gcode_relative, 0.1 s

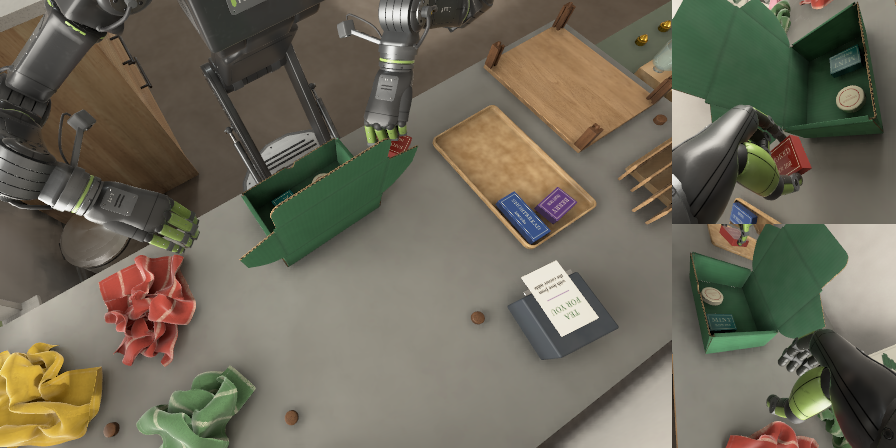R 339 -354 174, 5 7 -100, 68 73 8, 41, tips 15 19 124, 21 75 125, 4 75 125, -13 76 122, -27 78 109. L 374 66 139, 15 11 -98, -56 83 1, 29, tips 15 -16 124, 16 -75 125, 6 -45 62, -10 -43 56, -22 -42 51. Base. Camera 713 -220 741, -36 16 -92, 53 84 -6

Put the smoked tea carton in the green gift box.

T1 G91 G1 X0.0 Y0.0 Z0.0 A0.0 B0.0 C0.0 S41.3
T2 G91 G1 X2.8 Y-24.1 Z-0.1 A0.1 B-0.1 C-3.4 S13.9
